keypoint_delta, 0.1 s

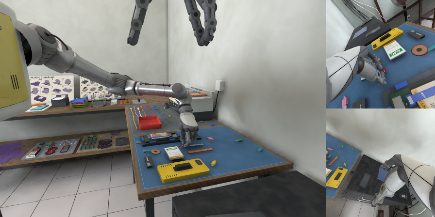R 10 -45 314, 0 100 0, 100 0 4, 104, tips 9 -10 133, 25 112 135, 7 113 135, -11 113 131. L 93 355 688, -9 99 -7, -28 4 96, 1, tips 18 -38 123, 20 -61 125, 7 -49 68, -11 -47 60. Base. Camera 364, 0 25 97, 100 2 0

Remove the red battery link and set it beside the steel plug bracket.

R500500500500500500500500500 L499500500502500497500501505t501494497i500506496m500500500r500500500 B500500500
